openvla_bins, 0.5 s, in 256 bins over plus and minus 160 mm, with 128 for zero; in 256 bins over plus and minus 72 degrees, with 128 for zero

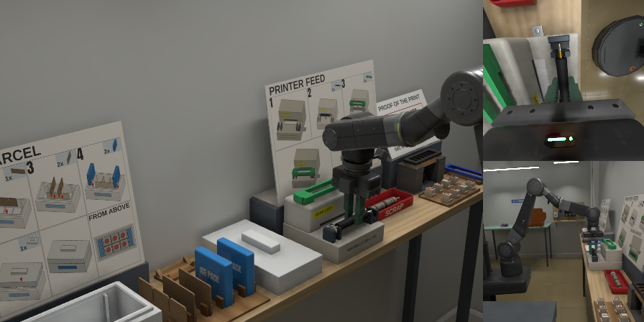R 271 137 1610, 0 94 35, 68 26 -69, 19. Camera 780, -1 -94 -35

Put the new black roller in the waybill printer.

128 133 130 128 128 128 120
